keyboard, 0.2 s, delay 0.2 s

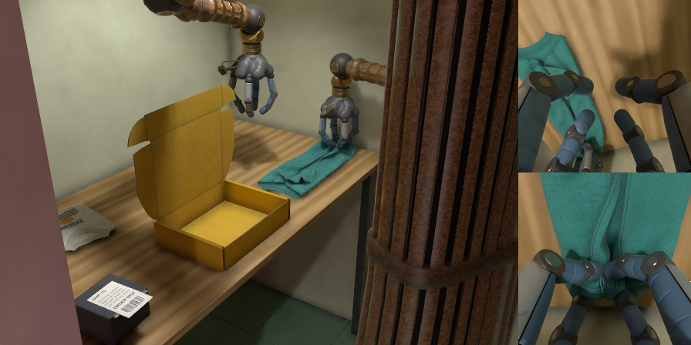R 269 790 1867, 0 100 0, -18 0 98, 9, tips 0 -15 173, 13 -2 172, 0 13 172, -14 -1 172. L -27 611 1743, 0 100 0, -99 0 16, 44, tips 0 32 179, 32 0 179, 0 -32 179, -31 0 179. Base. Camera 829, 0 43 90, 100 1 0

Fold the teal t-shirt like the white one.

R> a7 r12 s9 x9 thumb 0 1 0 index -1 1 0 ring 1 0 0
